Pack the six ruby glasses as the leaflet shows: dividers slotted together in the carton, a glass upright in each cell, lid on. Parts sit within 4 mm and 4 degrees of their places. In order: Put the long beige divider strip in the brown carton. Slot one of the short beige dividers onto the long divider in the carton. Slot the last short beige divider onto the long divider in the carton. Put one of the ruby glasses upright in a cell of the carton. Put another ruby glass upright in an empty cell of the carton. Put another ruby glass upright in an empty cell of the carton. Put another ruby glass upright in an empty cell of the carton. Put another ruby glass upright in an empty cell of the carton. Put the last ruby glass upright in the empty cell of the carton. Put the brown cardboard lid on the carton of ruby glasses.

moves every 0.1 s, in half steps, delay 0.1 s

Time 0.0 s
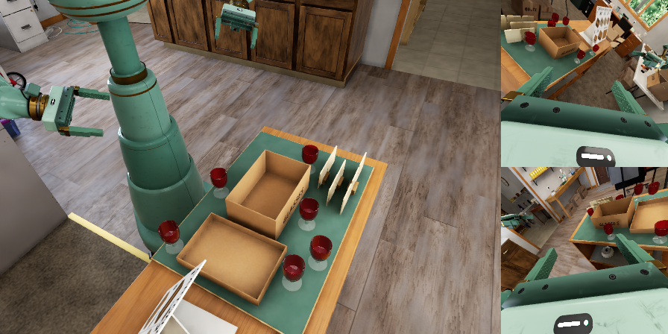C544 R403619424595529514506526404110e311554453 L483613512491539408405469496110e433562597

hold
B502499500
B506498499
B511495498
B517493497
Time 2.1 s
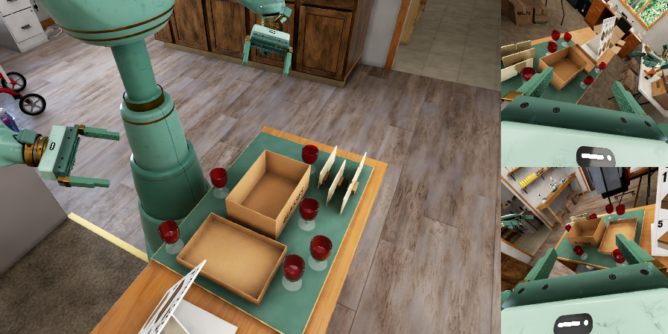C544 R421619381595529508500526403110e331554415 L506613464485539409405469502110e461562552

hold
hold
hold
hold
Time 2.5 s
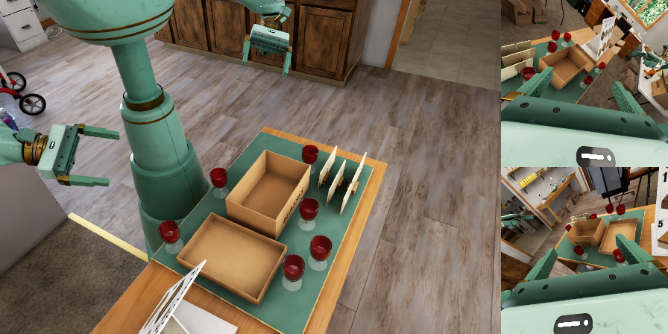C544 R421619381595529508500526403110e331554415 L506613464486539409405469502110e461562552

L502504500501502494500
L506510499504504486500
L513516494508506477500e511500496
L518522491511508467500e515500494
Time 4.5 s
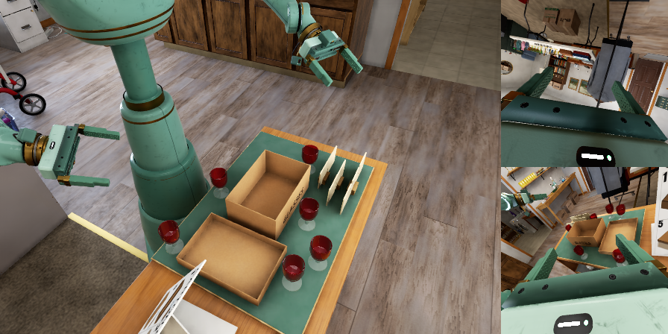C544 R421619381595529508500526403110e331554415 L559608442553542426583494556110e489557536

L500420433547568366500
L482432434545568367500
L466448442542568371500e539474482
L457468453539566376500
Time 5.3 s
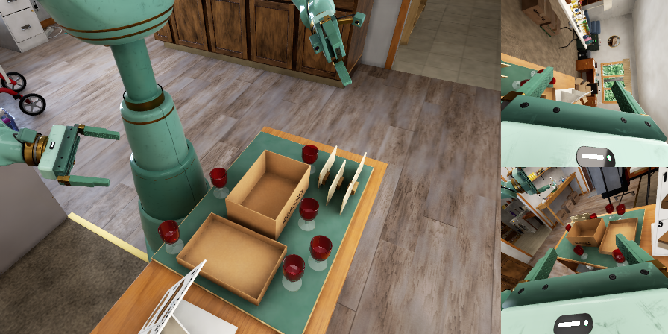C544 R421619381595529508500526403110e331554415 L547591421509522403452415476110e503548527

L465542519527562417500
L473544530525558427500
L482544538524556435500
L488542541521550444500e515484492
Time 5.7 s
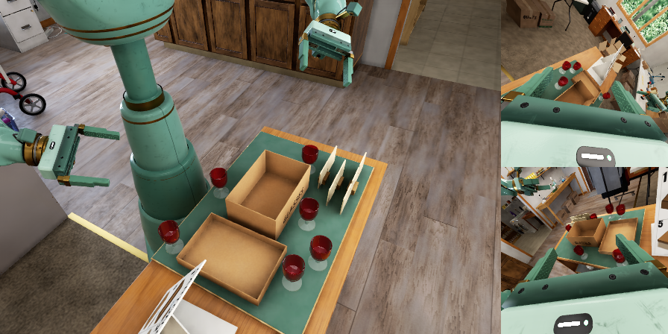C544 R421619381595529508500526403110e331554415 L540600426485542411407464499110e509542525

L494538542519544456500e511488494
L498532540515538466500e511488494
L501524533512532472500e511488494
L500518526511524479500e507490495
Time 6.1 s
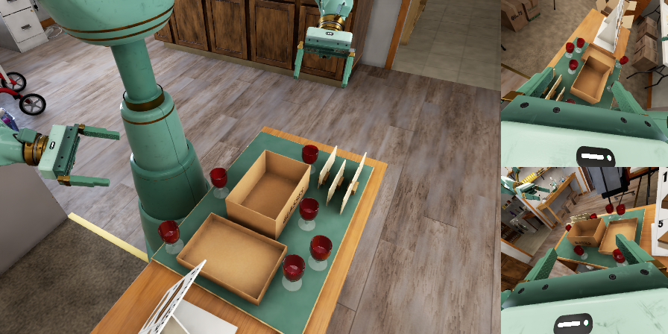C544 R421619381595529508500526403110e331554415 L539608434474559423404493527110e512539524

L501512518508516487500
L500506510
hold
L500498500500500500500
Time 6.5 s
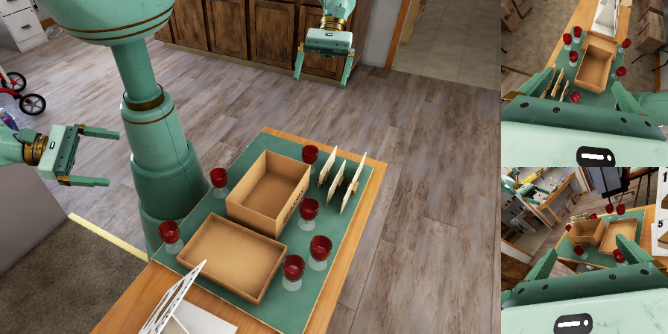C544 R421619381595529508500526403110e331554415 L539610437472564429407500537110e513538523

L500498500
hold
R507492493498500502500
R530478478495498507500
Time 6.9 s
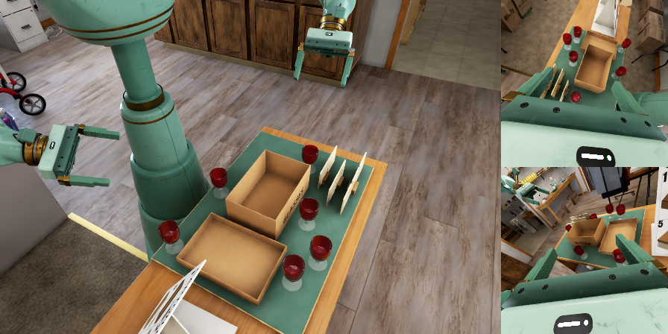C544 R421619381595529508500526403110e331554415 L539610437472564429407500537110e513538523

R550464461492496511500
R564454449490496515500
R571448444487494516500
R572444442487494516500
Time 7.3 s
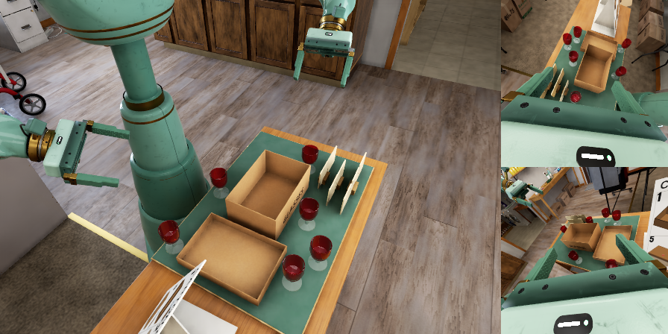C544 R433610372592538509501520402110e332551406 L539610437472564429407500537110e513538523

R572446442489494517500
R571446444489496517500
R570446442487496516500
R570444442487494516500
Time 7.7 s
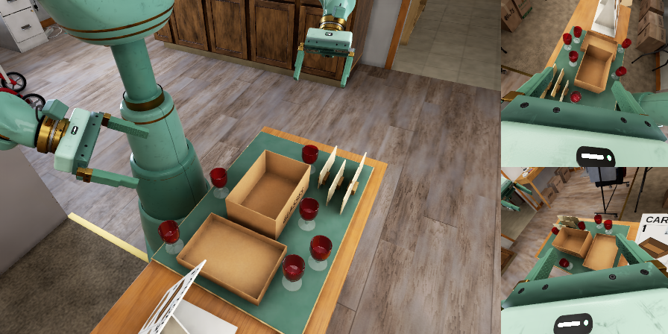C544 R448599360587549508503511401110e339542384 L539610437472564429407500537110e513538523

R570444442487496516500
R570446442487496516500
R565450445490496515500
R553458458492496513500
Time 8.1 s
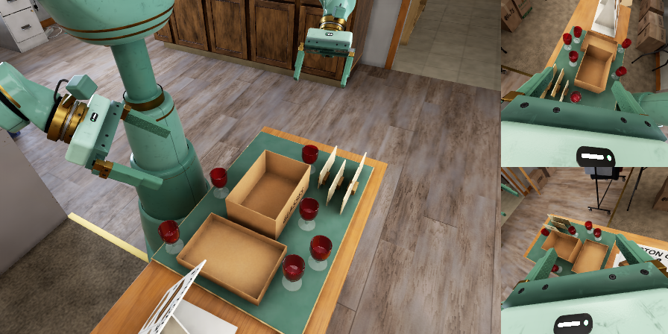C544 R464587347580560507506502400110e353534369 L540610437472564429407500537110e513538523

R535470471495498509500
R516484488
R502494498
hold
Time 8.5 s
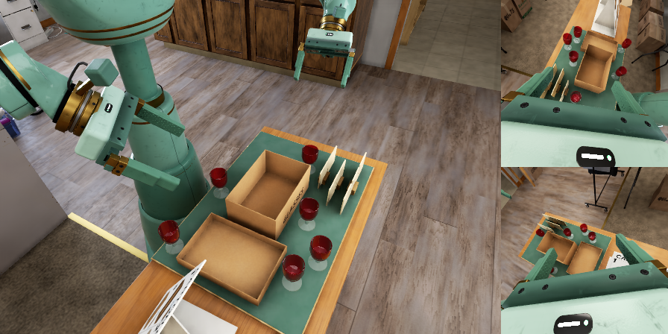C544 R470582342576564506508500400110e362531365 L540610437472564429407500537110e513538523

hold
hold
hold
Re500508502
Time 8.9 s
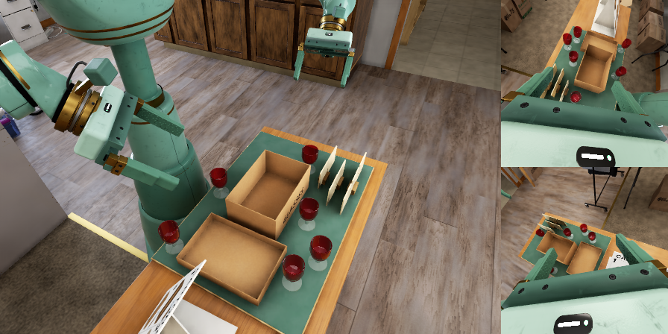C544 R470582342576564506507500400110e362531365 L540610437472564429407500537110e513538523

hold
Re498508498 Le504506511
hold
Re497510495 Le506510513
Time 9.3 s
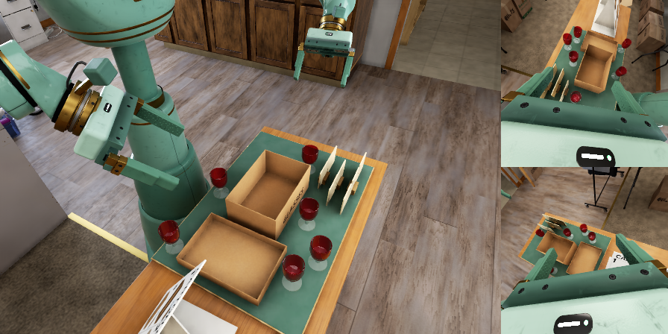C544 R470582342576564506507500400110e362532365 L539610438472564429407500536110e513538524

Re497510495 L500496500e506510513
Re497512495 Le508512515
R500496500e497512495 Le508510513
Re497514495 Le508514513
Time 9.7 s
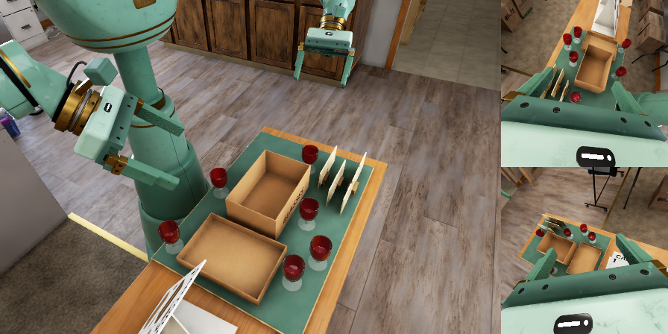C544 R470582342576564506507500400110e361534364 L539610437472564429407500536110e515541527

R500498500e495514493 Le508514515
Re495516493 Le508516515
Re495518493 Le508516515
Re495518493 Le508516515
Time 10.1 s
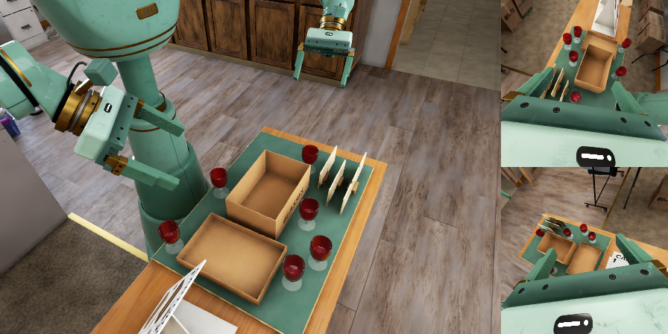C544 R470582342576564506507500400110e360538363 L540610437472564429407500536110e516544530

Re495520493 Le510518516
Re497522493 Le508518515
R500498500e497522493 Le508520515
Re497522491 Le508520515
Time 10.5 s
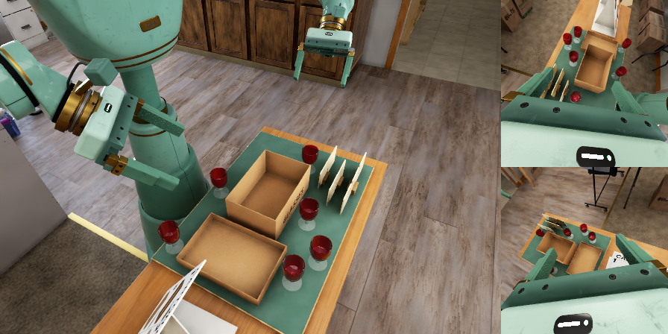C544 R470582342576564506507500400110e359542361 L540610437472564429407500536110e518547533

Re497524491 L500498502e510522516
Re497526493 L498498502e508522513
Re499524494 Le508520511
Re499524494 Le509520509
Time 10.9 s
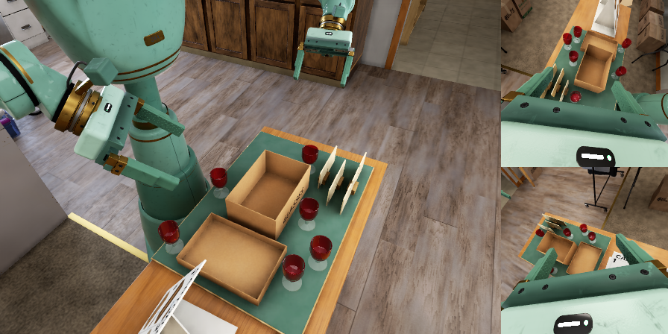C544 R470582342576564506507500400110e359547360 L540609437472564429407500536110e520552537

Re499524494 Le506522511
Re501524494 Le507522509
Re501524494 Le507522509
Re501524492 Le507522509
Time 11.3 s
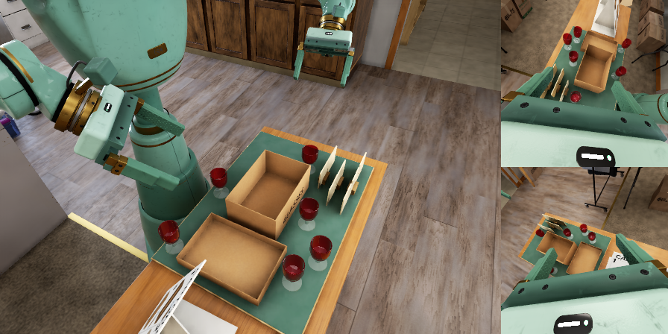C544 R470582342576564506508500400110e358553358 L540609437472564429407500536110e522557539

Re501526492 Le507522509
Re503528492 Le507524507
Re503528492 Le507524507
R500498500e505528493 Le507526507
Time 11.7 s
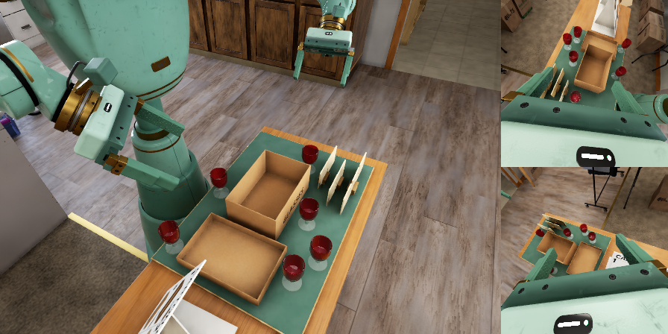C544 R470582342576564506508500400110e359558357 L540609437472564429407500536110e523562541

Re505528493 Le507526507
Re505528493 L498498500e507526505
Re505528493 L498500502e505526505
R500500500e507526493 Le505524505
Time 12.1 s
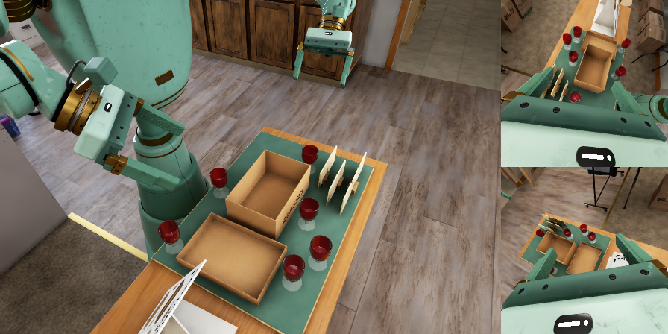C544 R470582342576564506508500400110e360564355 L540609437472564429407500536110e525567542

Re507526493 Le506524503
Re507526493 Le506524503
Re507524493 Le506524503
Re507524493 Le506524501
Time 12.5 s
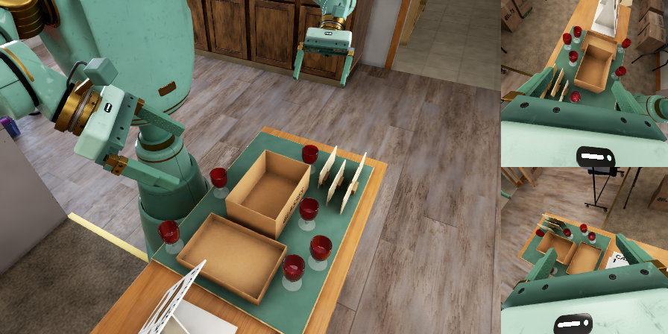C544 R470582342576564506508500400110e361570353 L540609437472564428407500536110e526572543

Re509524493 Le506524501
Re509524493 Le506524501
Re509524493 Le506524501
Re509524493 Le506524501
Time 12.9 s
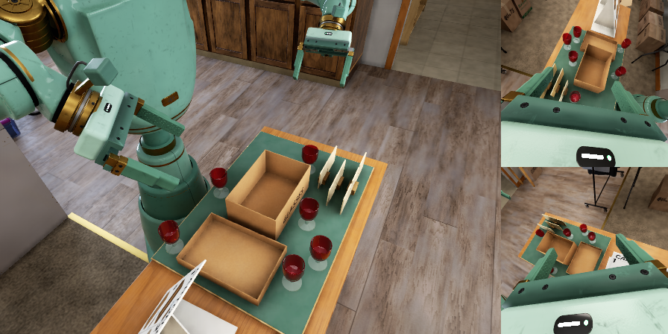C544 R470582342576564506508500400110e363575352 L540609437472564428407500536110e527578544

R500500500e509522493 L498500502e506522499
Re509522493 Le506522499
Re511522492 Le506522499
Re511524492 L500500500e509524497
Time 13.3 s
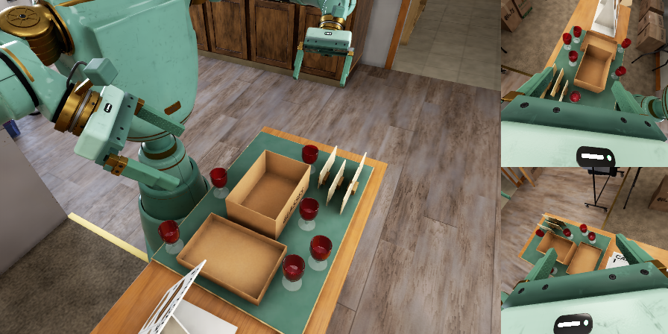C544 R470582342576564506508500400110e365580350 L540609438472564429407500536110e528582544

Re513524492 Le509526497
Re511520494 Le507522497
Re509514495 L498500500e505516497
Re507512497 Le504514499
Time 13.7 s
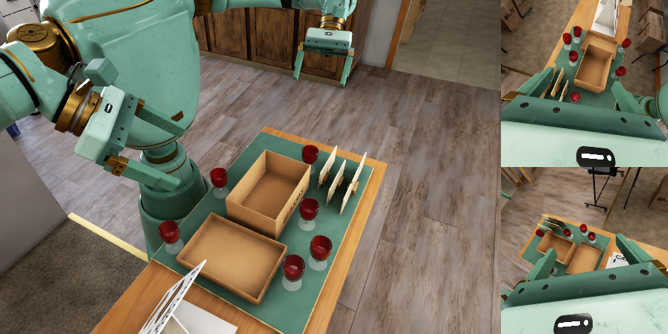C544 R470582341576564506508500400110e368585349 L540609437472564428407500536110e530588544

Re507512497 Le504512499
R500502500e505510497 Le504512499
Re505508497
hold
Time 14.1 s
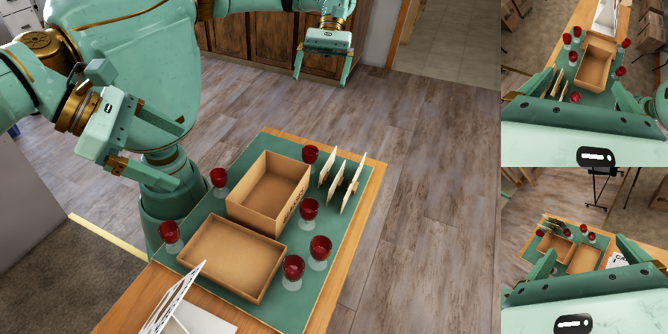C544 R470582341576564506508500400110e369587348 L540610437472564428407500536110e531590543

R500500502 L500500502
Re502504498 Le502504498
hold
hold
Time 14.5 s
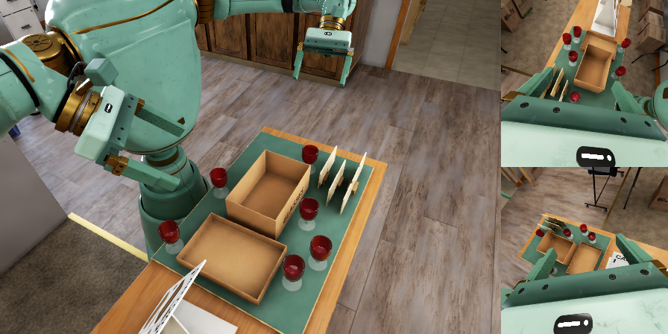C544 R470582342576564506508500400110e369588348 L540610438472564429407500537110e531591543

hold
hold
hold
hold
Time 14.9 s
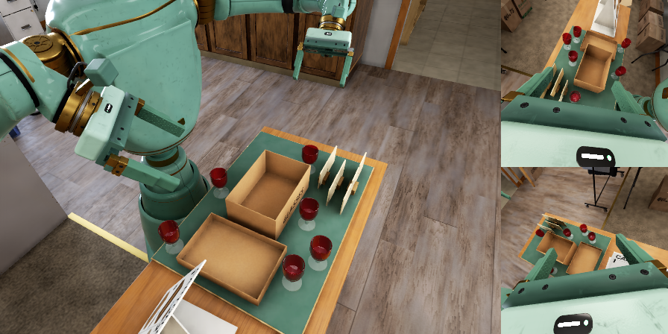C544 R470582342576564506508500400110e369588347 L540610438472564428407500537110e531591543

R500506500 L500506500
R500518500e500516498 L500518500e503524496
R500532498e501532496 L500534500502500500500e505546495
R502546498e499542494 L500546498e505556495
